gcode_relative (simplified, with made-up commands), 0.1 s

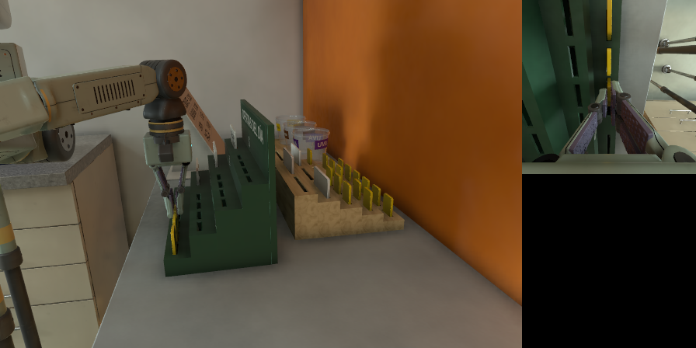R 443 -176 75, 0 0 -100, -95 32 0, 4. Base. Camera 268 -890 359, 44 85 -30, 88 -47 -4

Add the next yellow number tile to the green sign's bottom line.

G91 G1 X0.0 Y0.0 Z0.0 A0.0 B0.0 C0.0 S13.9
